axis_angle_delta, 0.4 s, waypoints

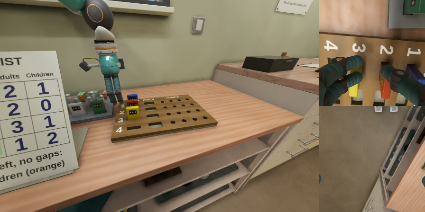R 318 -192 1294, 0 0 -100, 0 100 0, 126, tips 0 -75 146, 12 74 147, -12 74 147. L 309 426 886, 1 -1 -100, 50 87 0, 23, tips 0 20 145, 12 -20 146, -12 -19 147. Base. Head 46 30. Camera 171 65 1060, 60 62 -51, 72 -70 0

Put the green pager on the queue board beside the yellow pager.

right position: 0.0 0.0 0.0; rotation: -0.93 -0.37 0.00 0.1
left position: -5.4 10.0 -0.4; rotation: 0.04 0.11 0.99 5.0; gripper: 2.2; thumb: 0.0 0.0 0.0; index: 0.0 0.1 0.0; middle: 0.0 0.0 0.0
base: 0.0 0.0 0.0
